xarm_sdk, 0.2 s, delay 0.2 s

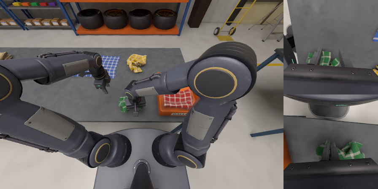R 290 36 872, 0 0 -100, -17 98 0, 3. L 401 228 948, 0 0 -100, 100 0 0, 46. Base. Head 0 58. Camera 41 1 1451, 53 0 -85, 0 -100 0
right.set_servo_cartesian([289.8, 36.4, 871.7, 180.0, -0.1, -170.0])
right.set_gripper_position(21)
left.set_servo_cartesian([400.6, 228.0, 947.8, 179.9, -0.2, 89.9])
left.set_gripper_position(359)
base.move(0.0, 0.0, 0.0)
head.move(-0.1, 57.9)

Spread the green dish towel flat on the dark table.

right.set_servo_cartesian([289.4, 5.6, 903.5, 180.1, -0.1, -170.0])
right.set_gripper_position(0)
left.set_servo_cartesian([405.4, 214.5, 930.1, 179.9, -0.2, 89.9])
base.move(0.0, 0.1, 0.0)
